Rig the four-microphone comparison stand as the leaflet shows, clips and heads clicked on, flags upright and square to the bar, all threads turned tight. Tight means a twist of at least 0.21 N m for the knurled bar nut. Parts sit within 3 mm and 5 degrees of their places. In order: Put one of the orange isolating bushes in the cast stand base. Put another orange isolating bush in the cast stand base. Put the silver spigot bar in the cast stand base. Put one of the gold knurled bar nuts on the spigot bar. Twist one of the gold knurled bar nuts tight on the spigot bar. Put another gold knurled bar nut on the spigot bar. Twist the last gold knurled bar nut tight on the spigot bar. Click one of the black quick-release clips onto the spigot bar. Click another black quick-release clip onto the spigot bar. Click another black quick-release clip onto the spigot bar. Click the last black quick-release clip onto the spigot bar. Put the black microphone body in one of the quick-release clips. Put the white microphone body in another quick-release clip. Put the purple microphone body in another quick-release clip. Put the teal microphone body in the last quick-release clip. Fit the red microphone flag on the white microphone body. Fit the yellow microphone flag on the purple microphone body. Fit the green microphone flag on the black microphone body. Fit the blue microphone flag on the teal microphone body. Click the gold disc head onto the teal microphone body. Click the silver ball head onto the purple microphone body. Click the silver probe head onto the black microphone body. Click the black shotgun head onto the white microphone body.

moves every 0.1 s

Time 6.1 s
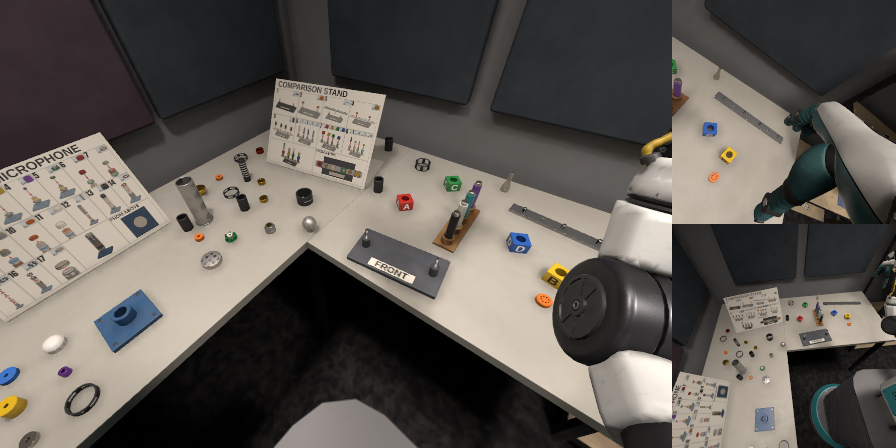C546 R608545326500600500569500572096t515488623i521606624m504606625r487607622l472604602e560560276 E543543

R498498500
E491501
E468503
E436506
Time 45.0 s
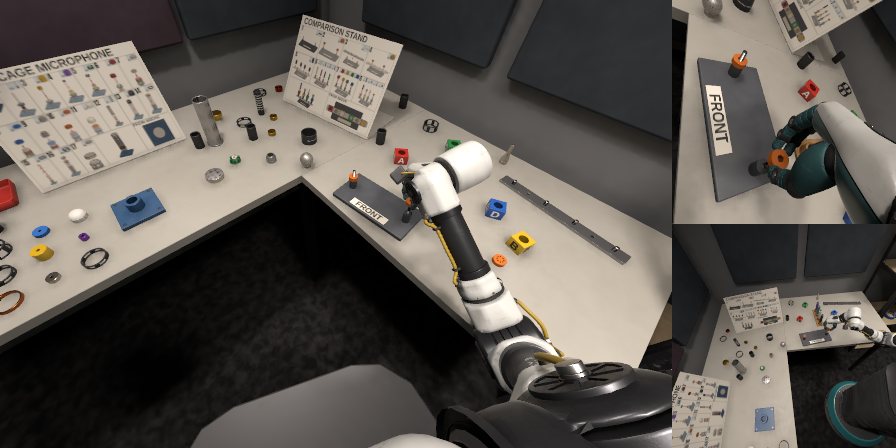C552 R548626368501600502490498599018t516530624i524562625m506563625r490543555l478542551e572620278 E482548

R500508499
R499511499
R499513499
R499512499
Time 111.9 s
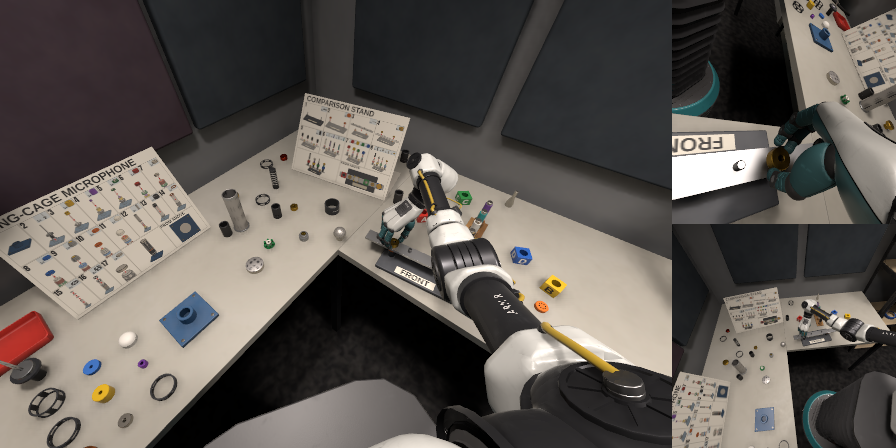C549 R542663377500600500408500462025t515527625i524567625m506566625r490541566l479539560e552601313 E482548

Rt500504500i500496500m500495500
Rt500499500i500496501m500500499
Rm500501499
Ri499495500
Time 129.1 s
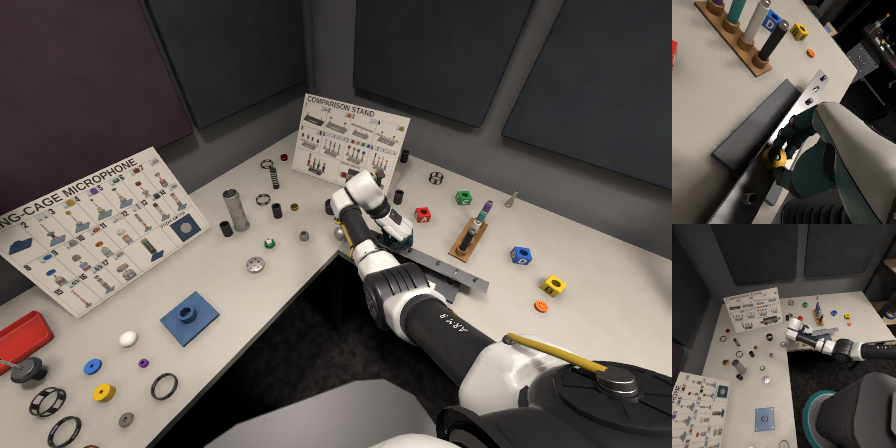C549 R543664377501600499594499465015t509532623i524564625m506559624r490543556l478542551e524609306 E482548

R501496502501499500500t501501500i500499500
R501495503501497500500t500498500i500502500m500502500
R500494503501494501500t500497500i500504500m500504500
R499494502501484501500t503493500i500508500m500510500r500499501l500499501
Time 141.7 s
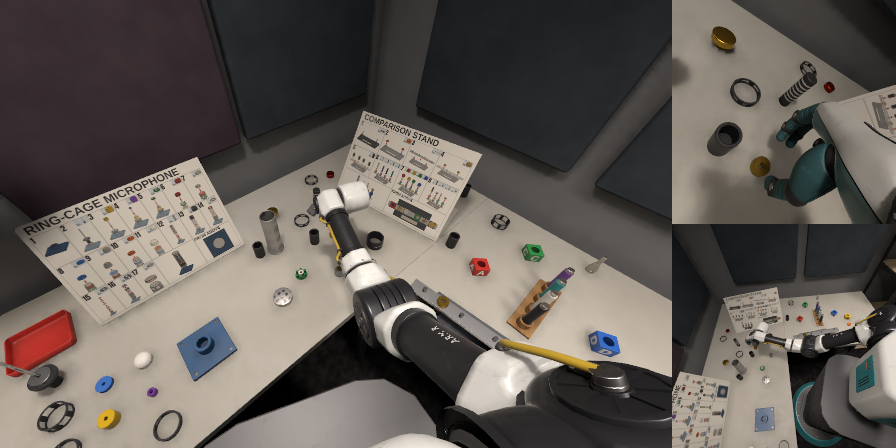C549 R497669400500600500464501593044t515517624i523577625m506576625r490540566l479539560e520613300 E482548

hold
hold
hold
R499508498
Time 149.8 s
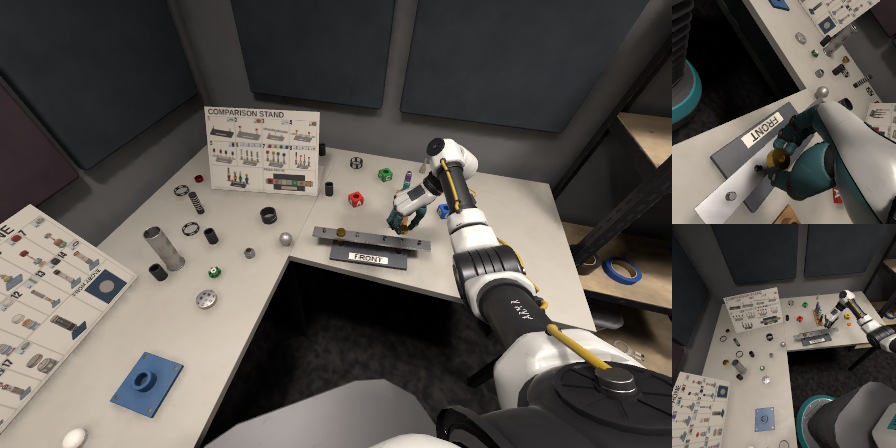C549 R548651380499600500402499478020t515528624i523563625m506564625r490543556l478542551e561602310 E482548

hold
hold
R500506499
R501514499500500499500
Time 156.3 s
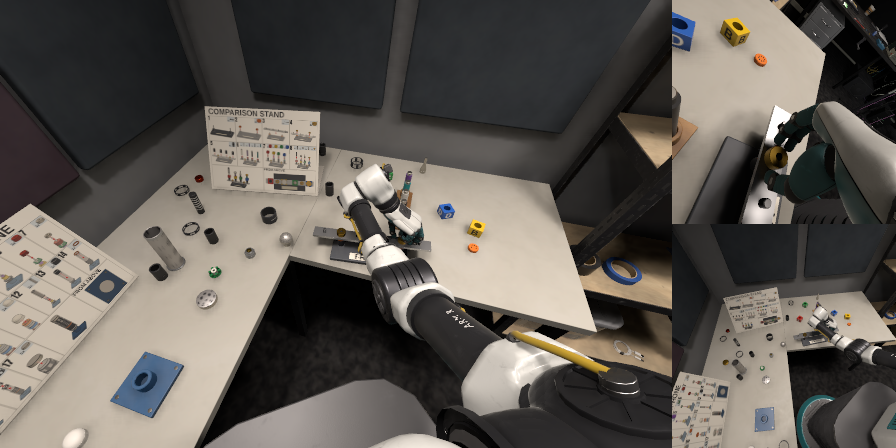C549 R548662380500600499597500476035t517521624i524572626m506571625r490541557l478541552e528610306 E482548

R501498498501444500500l500499504
R500498498501440500500
R500498499500439499500r500500502l500500502
R499498499500438500500r500500502
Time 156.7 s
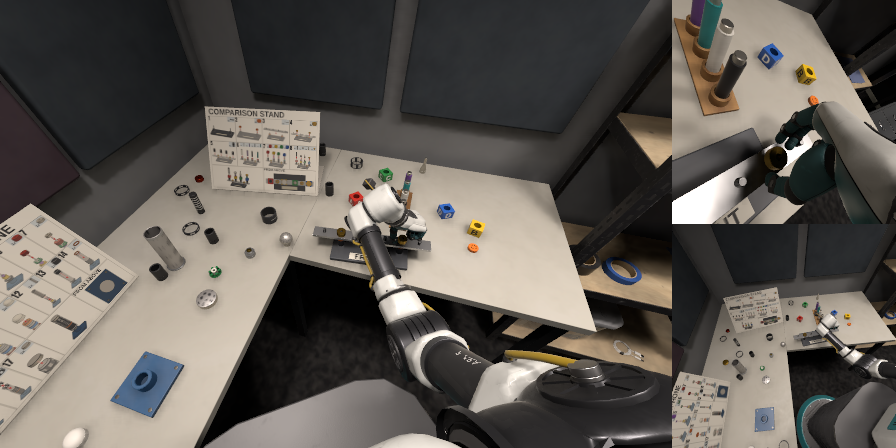C549 R549662380500600499587500549037t516521624i523573626m506572625r490540563l478540556e535625289 E482548

R500498499500438500500
R500498499501438500500r500500502l501500501
R500499499501437500500l501500501
R499498499500438501500
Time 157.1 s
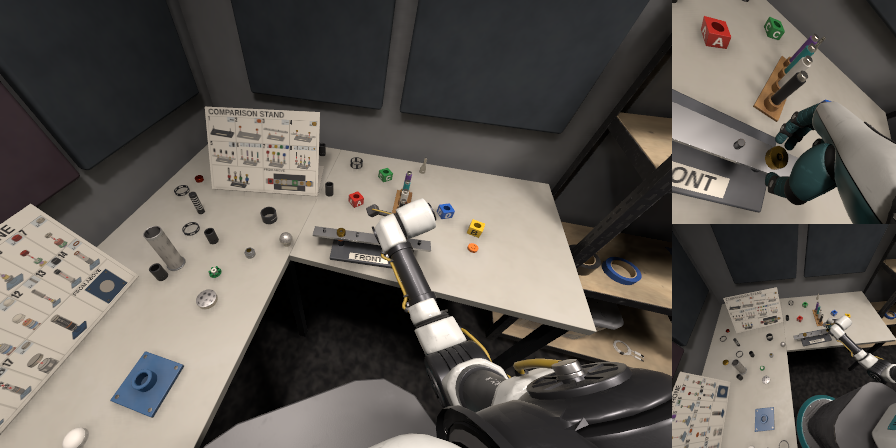C549 R549662380501600499523500597037t516521624i523573626m506572625r490540565l479540558e553628278 E482548

R499498500500441501500r500500501l500499501
R499498500500442501500
R499498500500444501500
R500497500499446502500
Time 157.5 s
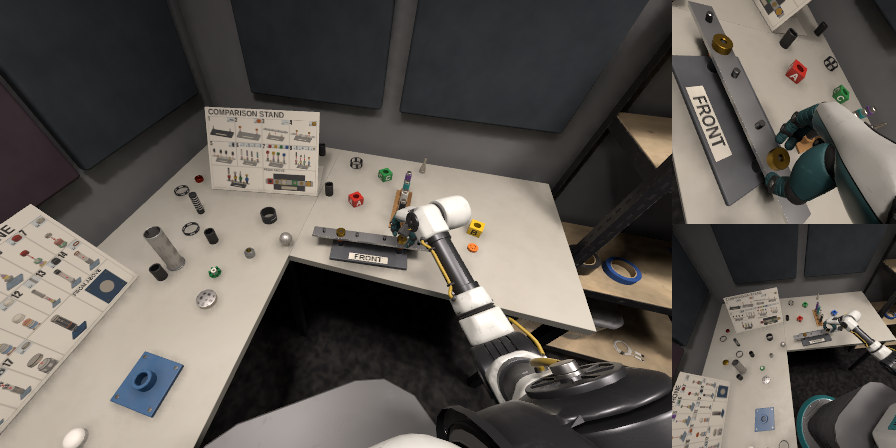C549 R548662380502600500449501586037t516521624i523573626m506572625r490540566l478539559e569622282 E482548

R500497500499446502500
R500498500499447501500
R499498500499448501500
R499498500499450501500
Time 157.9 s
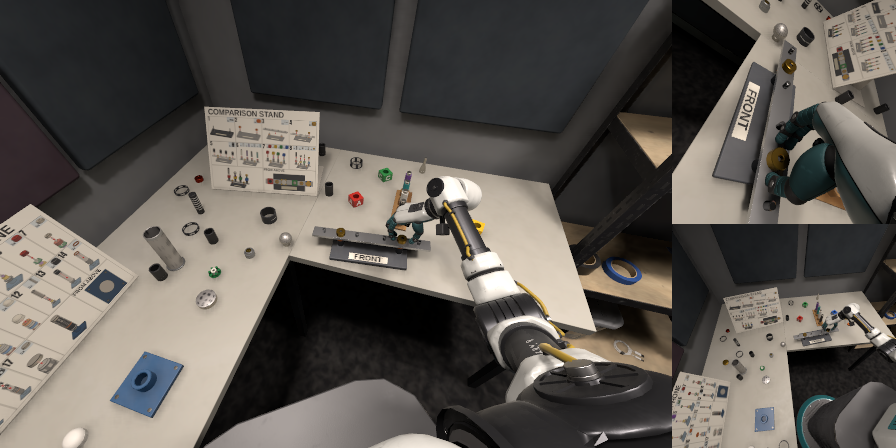C549 R548662380501600500406501533037t516521624i523573626m506572625r490540566l478539559e569613296 E482548

R499497500499453501500
R498499499500463501500
R498500498500474500500
hold
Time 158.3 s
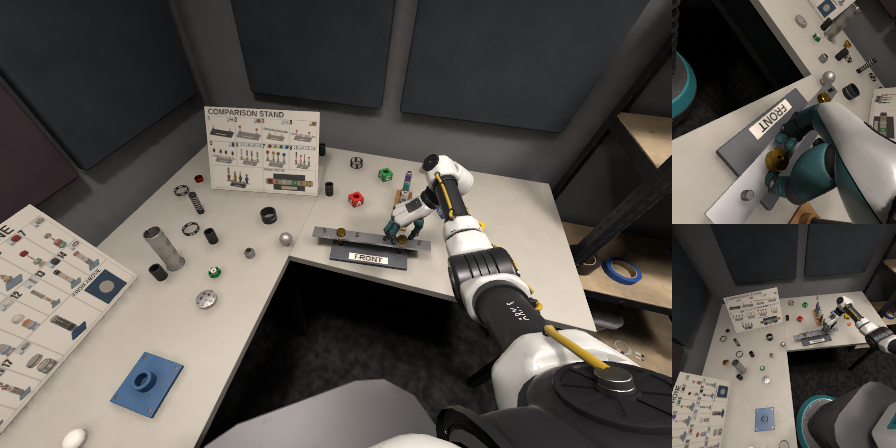C549 R548663380500600500402500482037t516521624i523573626m506572625r490540566l478539559e559602311 E482548

hold
R500498497499500500500
hold
R499498499500500500500
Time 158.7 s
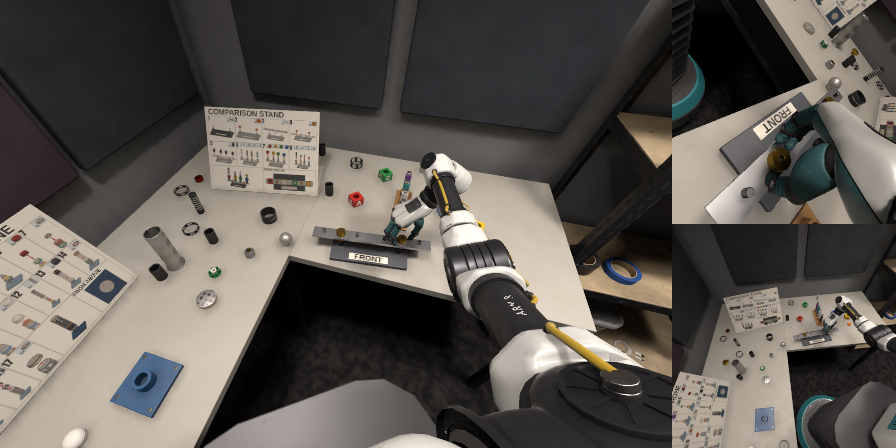C549 R548663380500600499402500479037t516521624i523573626m506572625r490540566l478539559e557601313 E482548

Rt499503500i500495500m500496500
Rt499504500i500494500m500495500
Rt500504500i500494500m500495500
Rt500504501i500494500m500494500
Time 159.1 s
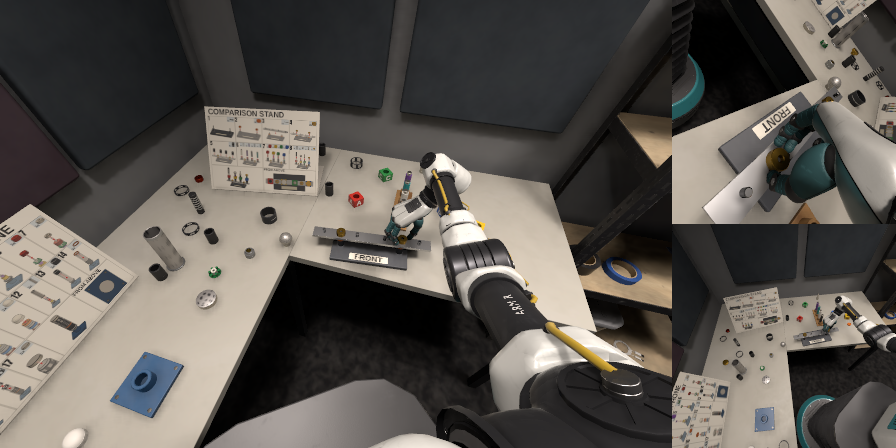C549 R548663380500600500402500478028t515524624i523567626m506568626r490540566l478539559e557601313 E482548

Rt500504501i500494500m500495500
Rt500504500i500494500m500494500
Rt500500499i500498499m500494499
Rt501508498i500496499m500497499r500500499
Rt501515496i499493497m500495497r500500497l501501498
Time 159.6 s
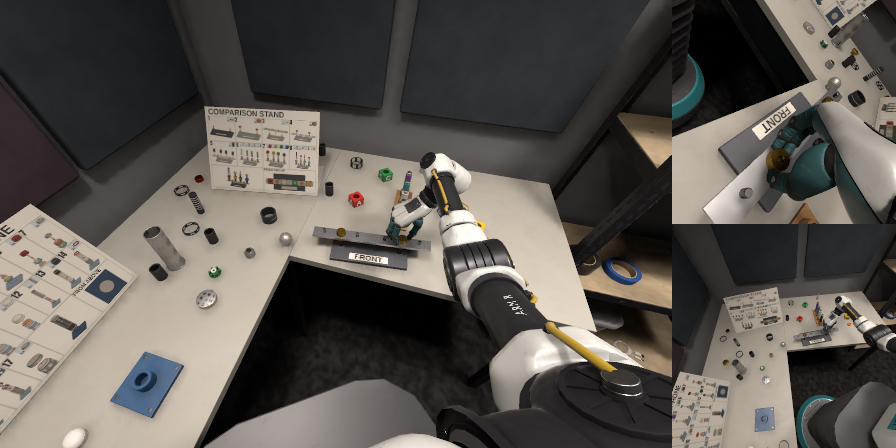C549 R548663380500600500402500479022t515525625i524563626m507563626r490540566l478539559e557601313 E482548

Rt501517496
Rt501514497r500500497l501501497
R500497498500511500500r500500497
R499497498500525500500m499494498l501500498
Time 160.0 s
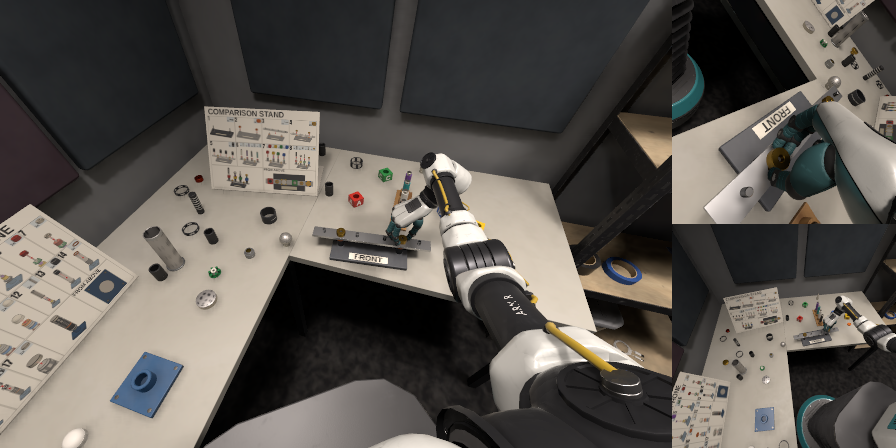C549 R548663380500600500402500482021t515528624i524563625m507563625r490540562l479540556e558602311 E482548

R500498498500539499500r500500497l500500498
R500498498500547500500t502514496i499492498m499493497l500500498
R499497498501552500500t503516496i498491498m500492497r500501497l500500498
R499497498501553500500t503517495i498490497m500491496r500501497l500501498
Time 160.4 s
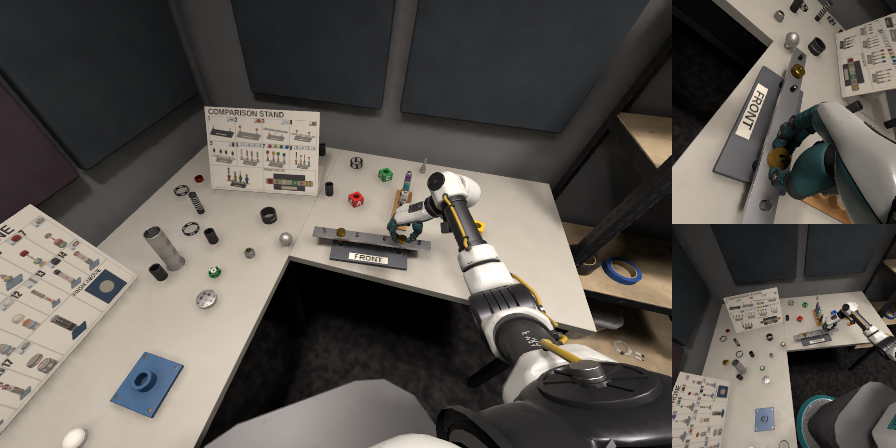C549 R548663380501600499407501538020t514528624i524563626m506564625r490540559l479540554e569613295 E482548

R499498498501554500500l500501498
R499498498501554500500r500501498l500501498
R499497498501555500500t504517495
R499497498501555500500
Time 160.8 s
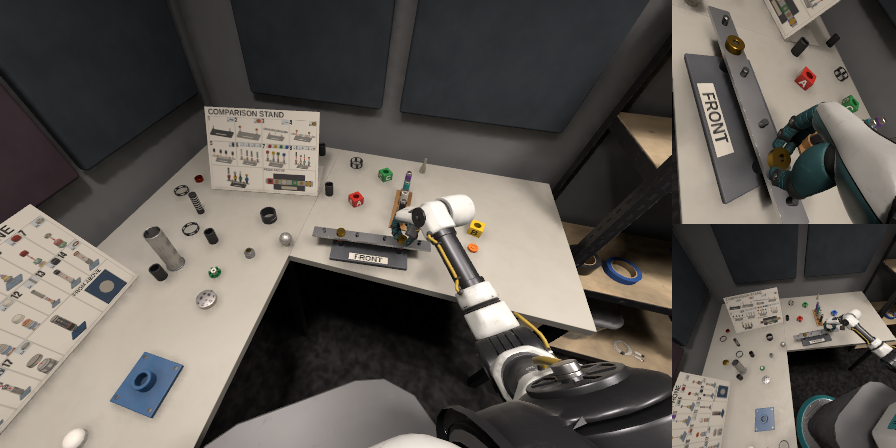C549 R548663380500600499454501589020t514529624i524563626m506564625r490542557l478541551e569622281 E482548

R499498498500557500500t504516495m500490496r500501499l500501499
R499498498500560499500
R499498498500561499500
R498497498500562498500
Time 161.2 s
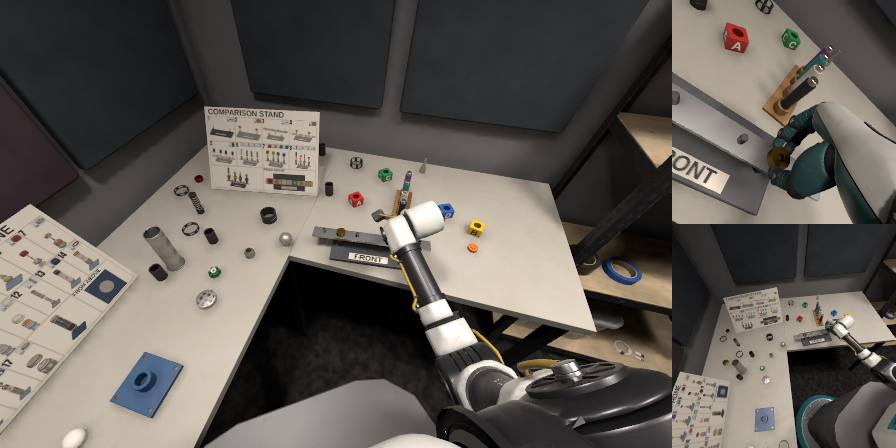C549 R548663380499600500528501596020t516529624i524564626m507564625r490542556l478542551e552628278 E482548

R499497498500562499500
R499497498499562499500
R499498498499562499500
R498497498499563499500
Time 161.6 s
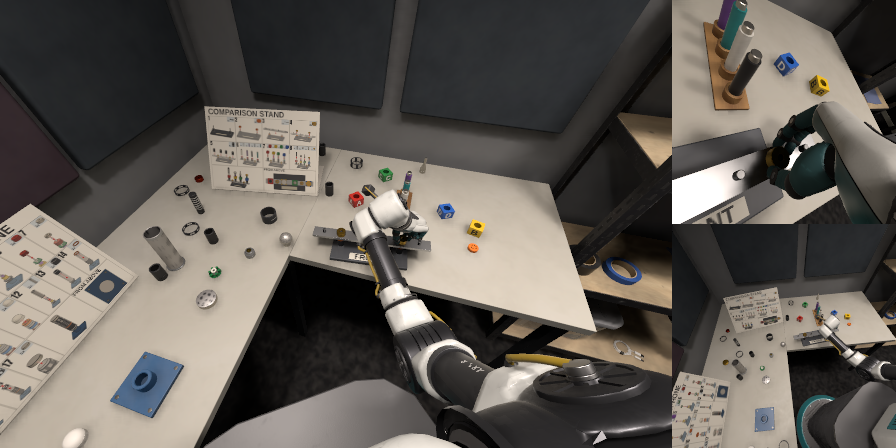C549 R549663380499600500589501546020t517529624i524564626m507564625r490542556l478542551e535624289 E482548

R498497498499562499500
R498497498499556499500
R499497498499550499500t500516495i498488496r499501500
R499497498499542500500
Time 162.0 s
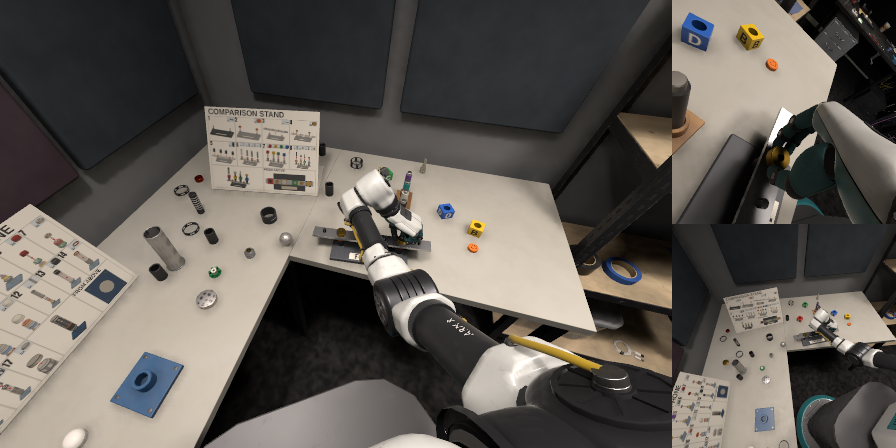C549 R549663380500600500596500473020t516529624i524564626m507563625r490543556l478542551e528610306 E482548

R499497498499528500500
R499497498500513500500
hold
hold
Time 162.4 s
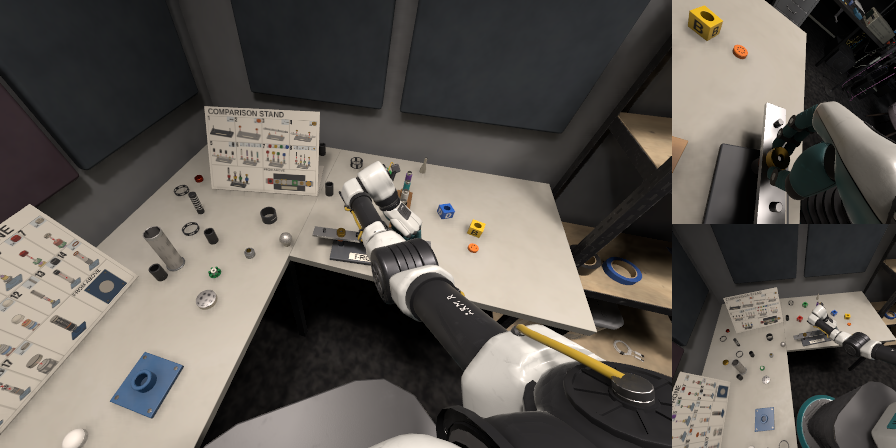C549 R549663380500600500586500449020t516528624i524563625m507563625r489543556l478542551e527602313 E482548

R499496498t501514497i498492498m499493498
R499495499500499500500t500505499i499497499m500498499
R499494499500495500500t500499500i500501500m500501500
R499494499500489500500t500497500i500503500m500503500
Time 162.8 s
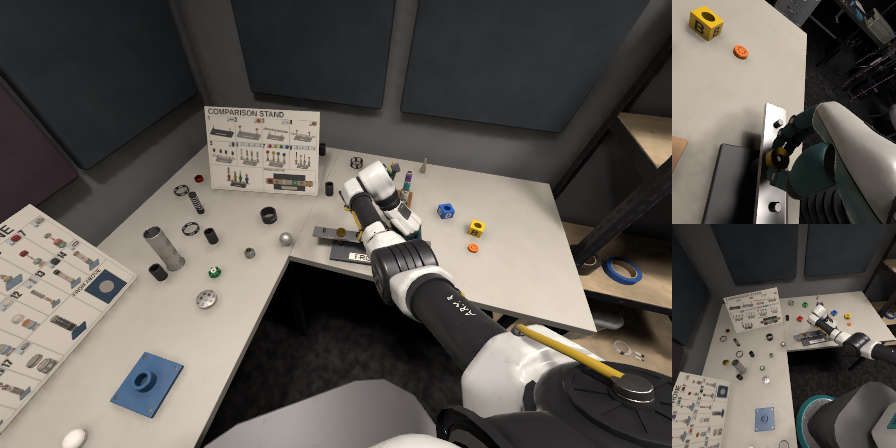C549 R549663380500600500587500451022t516527625i524564626m507564625r489543556l478542551e527602313 E482548

R499494499500475500500t500495500i500504500m500505500
R499497499500462500500t500493500i500508500m500508500r500500503l500499501
R500499498500451500500t499496500m500507500r501497506l501498505
R500499499500445500500i500504500m500504500r500499504l501497505
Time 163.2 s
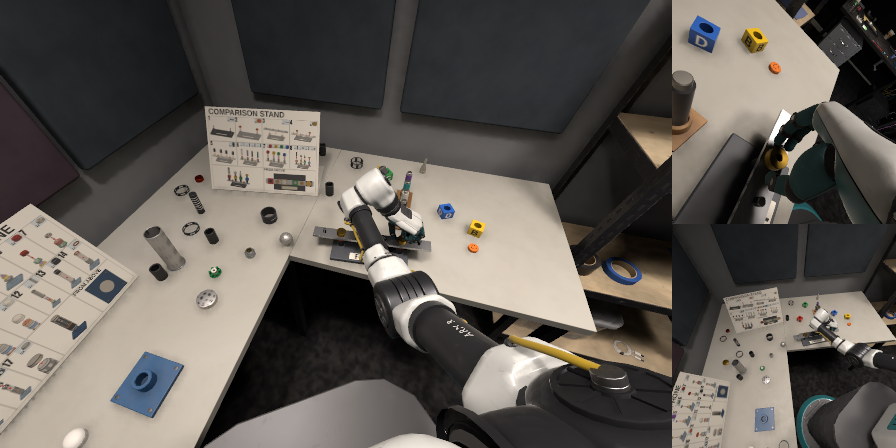C549 R549662380500600500600500493036t516521625i524572626m507572626r490542559l478541552e529614302 E482548

R500498498500440500500r500498506l501498506
R500498499501438500500r500499505l500500503
R500498498501438500500m500499500r500498503l500501503
R500498499501438500500r500500502l500500502
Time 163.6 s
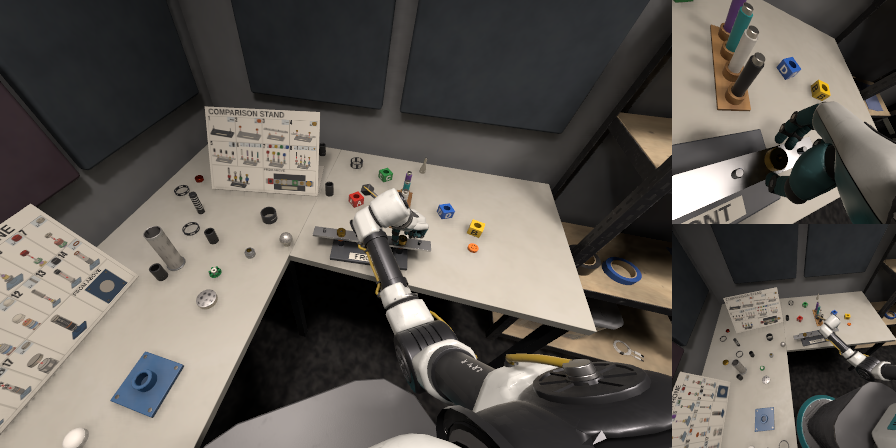C549 R549662380500600499575501567037t515521625i524573626m506573626r490540565l478540558e539626285 E482548

R499498499500439500500
R499499500500438500500
R499499500500438501500
R499498499500439501500
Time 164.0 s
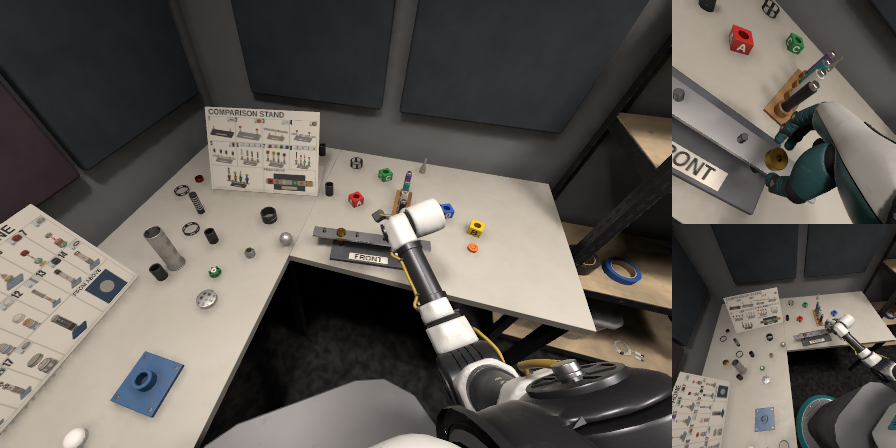C549 R549662381501600499504501600036t515521625i524573626m506572625r490540566l478539559e557627279 E482548

R499498499500441501500
R499498499500444501500
R500498500500445502500
R500497500499447502500
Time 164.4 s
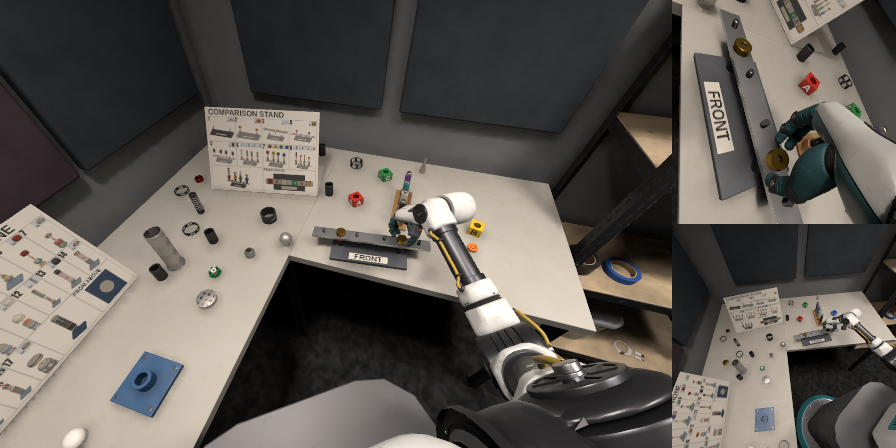C549 R548662380502600500434501575036t515521625i524573626m506572625r490540566l478539559e571619285 E482548

R500498500499447501500
R500498500499448501500
R499498500499450501500
R499497500499455501500
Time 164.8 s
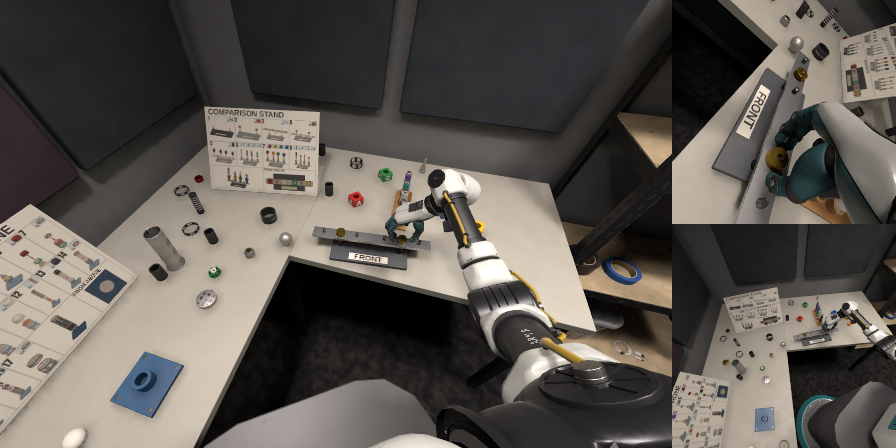C549 R549662381501600500402501517036t515521625i524573626m506572625r490540566l478539559e566610301 E482548

R498499499499463501500
R499501498500474500500
R499501497500486500500
hold
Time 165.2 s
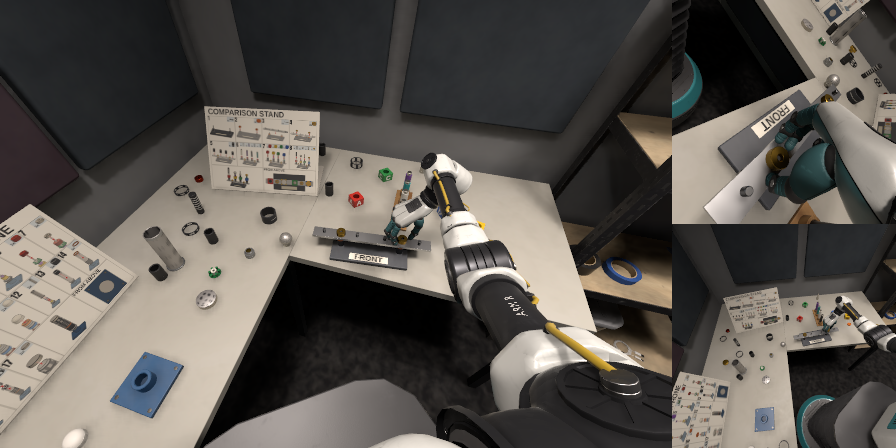C549 R549663380500600500402500479036t515521625i524573626m506572625r490540566l478539559e557601312 E482548

hold
hold
Rt500503500i500496500m500497500
Rt500506500i500494500m500495500
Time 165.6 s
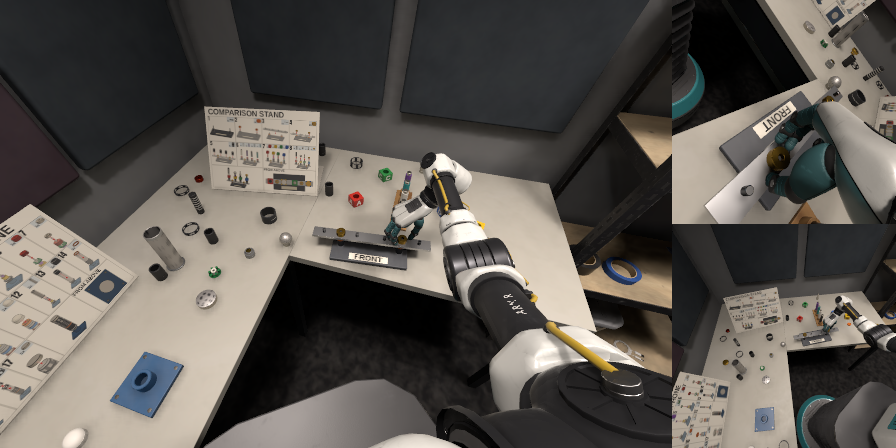C549 R549663380500600500402500479035t515521625i524572626m506571626r490540566l478539559e557600313 E482548

Ri500494500m500494500
Rt500505500i500494500m500494500
Rt500505500i500494500m500494500
Rt500500499i500494500m500494500
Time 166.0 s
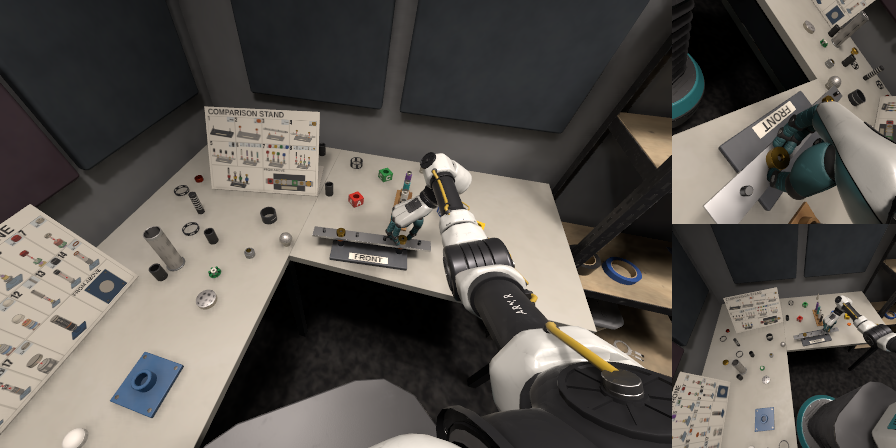C549 R549663380500600500402500479023t515527625i524565626m506565626r490540566l478539559e557600313 E482548

Rt500504499i499497499m500498499l501500500
Rt501511497i498495498m500496497r500500498l501500498
R500498498t502519495i498493497m499493496r500500497
R500498498500509500500i499492497l501500497
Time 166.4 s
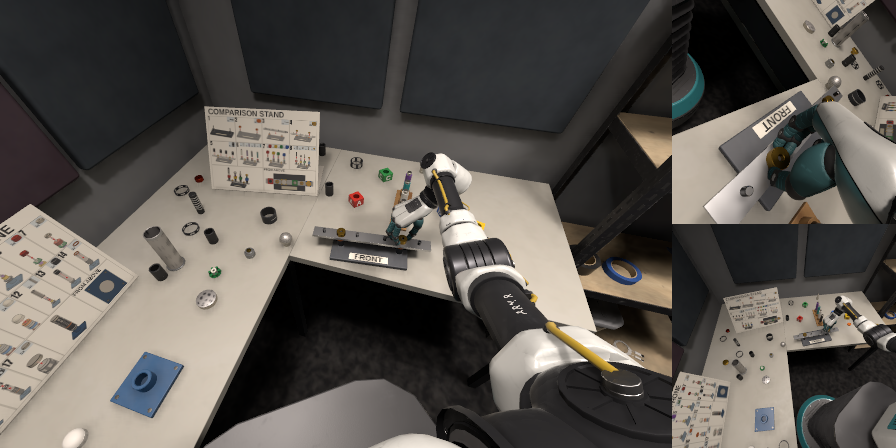C549 R549663380500600500402500479021t515528624i524564626m506564625r490540564l479539557e557600313 E482548

R500497498500523500500i499491497m499492497r500500497
R500498498500538500500t501517495m500492497r500500497l501501498
R499497498500547500500i498490497l500500498
R499497498500552500500r500500497l500500498
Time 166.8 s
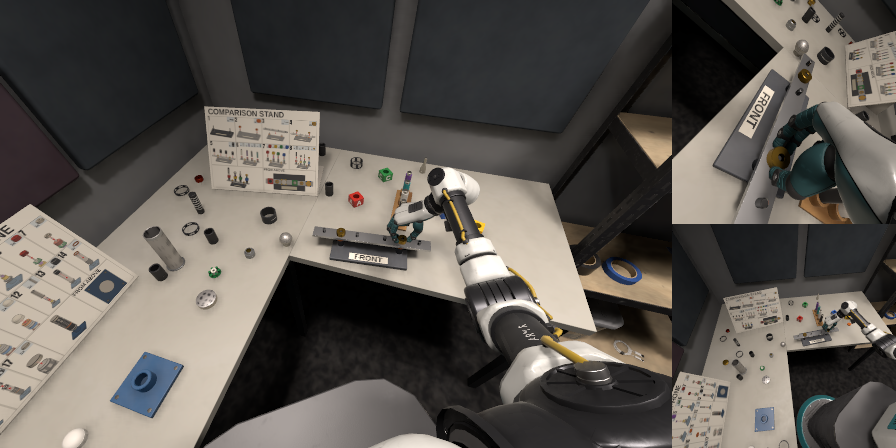C549 R549663380501600499404501528020t514529624i524564625m506564625r490540561l479540555e566610300 E482548

R499497498501553500500
R499497499501554500500t504516495r500501497l500501498
R499497499501554500500
R499497499501554500500
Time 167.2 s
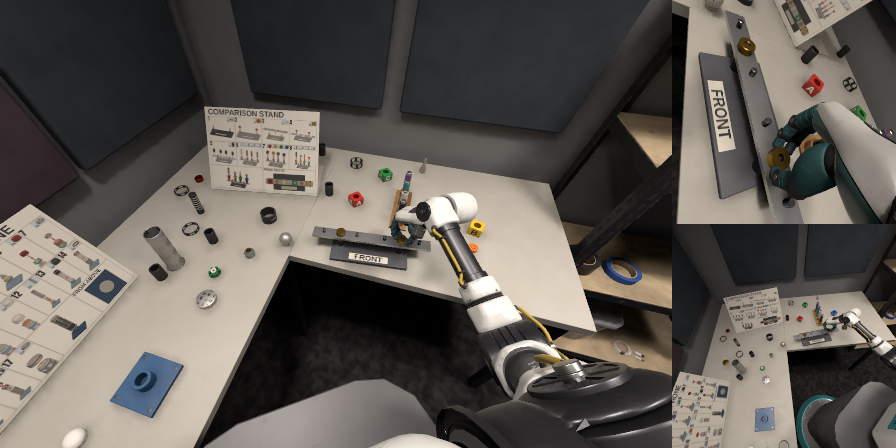C549 R548663380500600499445501583020t514529624i524564625m506564625r490541558l478540553e571620284 E482548

R499497499501555500500r500501498l500501498
R499497499501557499500
R499497499500559499500
R499497499500562499500r499502499
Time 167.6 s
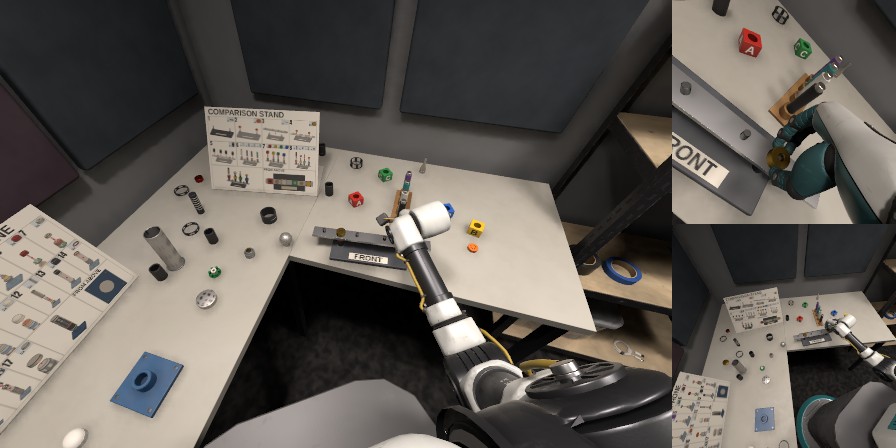C549 R549663380499600499517501599020t514529624i524564625m506564625r490541556l478541551e557627278 E482548

R499497499500562499500
R499497499500562498500
R499497499499562498500
R499497499499563499500
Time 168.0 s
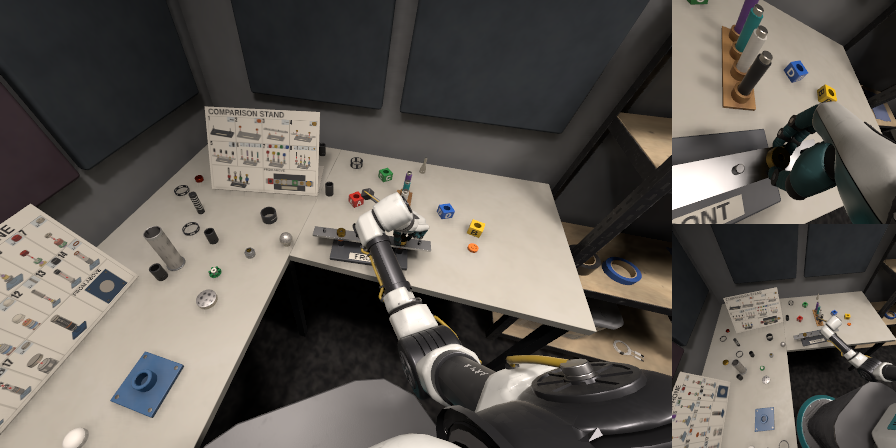C549 R549663380499600500583501556020t515529624i524564625m506563625r490543556l478541551e539627285 E482548

R499497499499563499500
R499497499500561499500
R499497499499557499500
R499497499499549499500
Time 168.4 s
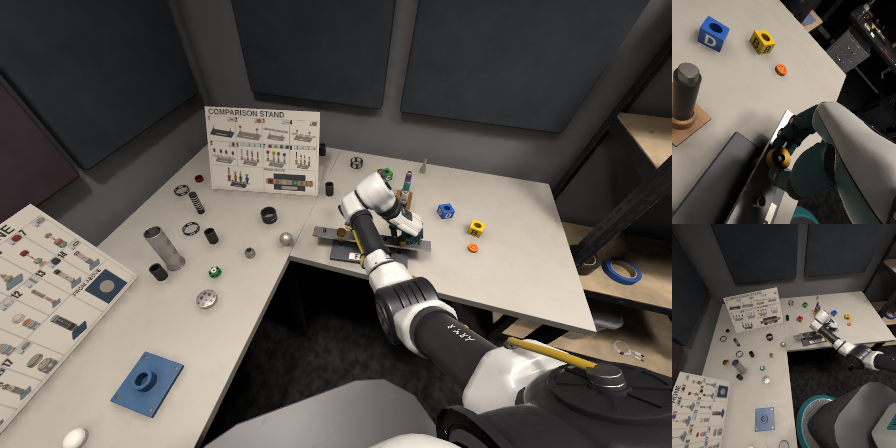C549 R549663380500600500598500482020t514529624i524563625m506563625r490543556l478541551e529614302 E482548

R499497499499543500500
R499497499500531500500
R499496498500516500500
hold
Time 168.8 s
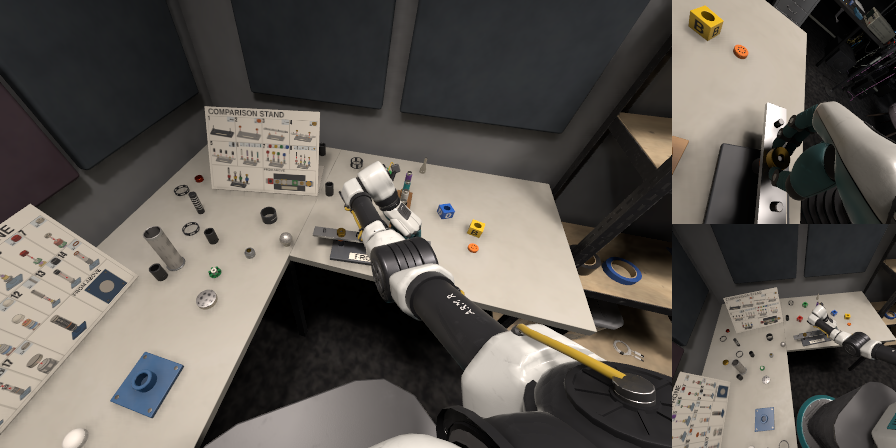C549 R549663380500600500586500449020t514529624i524563625m506563625r490543556l478541551e527601314 E482548

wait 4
R499496498
hold
Rt504517495
hold
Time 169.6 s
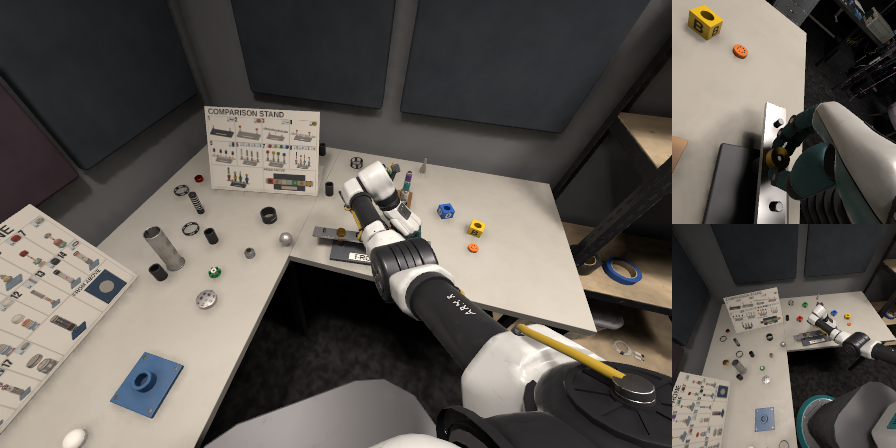C549 R549663380500600500586500449020t515529624i524563625m506563625r490543556l478541551e527601313 E482548

hold
R499495498t502511497i499494498m500495498
R499494498500499500500t500503500i500498500m500499500
R499493498500495500500t500498500i500501500m500502500
